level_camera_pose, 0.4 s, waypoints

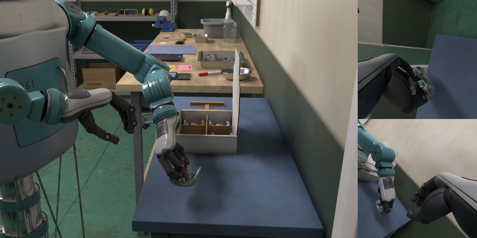R -118 297 738, 50 82 28, 72 -57 40, 19, tips 15 30 125, 21 64 126, 4 64 125. L 14 449 844, 55 82 -16, 26 1 96, 2, tips 18 -35 107, 19 -60 108, 7 -43 65. Base. Camera 1400, 0 34 94, 100 1 0
R470574434550582528572443540019t500500500i500500500m500500500 L503612461555582484526501596002t500500500i500500500m500500500 B500500500

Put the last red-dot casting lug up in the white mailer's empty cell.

R470574434550582528572443540018t500499499 L506606482555582485518506598000t501483489i503517489m500499498
